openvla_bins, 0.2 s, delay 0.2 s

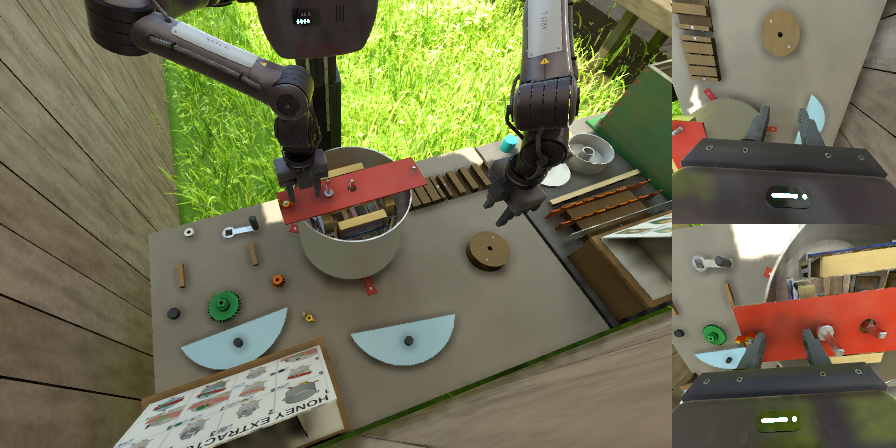R -76 -73 825, 1 53 85, 96 -25 15, 52. L 351 -26 740, 2 52 85, 31 81 -50, 39. Base. Camera 945, -1 -53 -85

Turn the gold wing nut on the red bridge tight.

112 133 126 129 127 126 119 128 128 128 128 128 128 91 128 128 128
